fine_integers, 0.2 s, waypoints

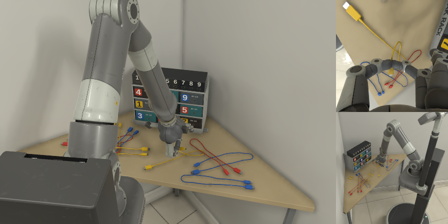R 541 -158 78, 24 -17 -96, 94 -22 28, 0, tips 0 -11 158, 30 102 173, 0 7 161, -30 102 173. Base. Camera -419 -238 955, 80 10 -59, 12 -99 -1
54111,-15801,7816,22444,17575,1246,0,0,-1137,15847,3034,10202,17284,0,740,16096,-3034,10196,17252,0,0,0

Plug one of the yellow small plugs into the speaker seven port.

56605,-17144,7511,16555,24249,1447,87,0,814,14398,3034,10014,17373,0,-2361,13496,-3034,9920,17392,100,0,-2
